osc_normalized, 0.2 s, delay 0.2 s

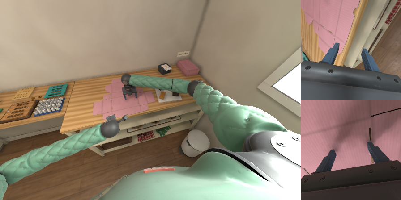R 778 -6 24, 0 0 -100, 2 -100 0, 84. L 534 131 72, 64 5 -77, -76 -12 -64, 59. Base. Head -15 49. Camera 138 -18 711, 63 -17 -76, -26 -97 0

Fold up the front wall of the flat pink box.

[0.002, 0.002, -0.002, 0.000, 0.000, 0.000, -0.53, 0.040, -0.006, -0.049, 0.005, -0.008, -0.006, -0.08, 0.000, 0.000, 0.000, 0.000, 0.000]
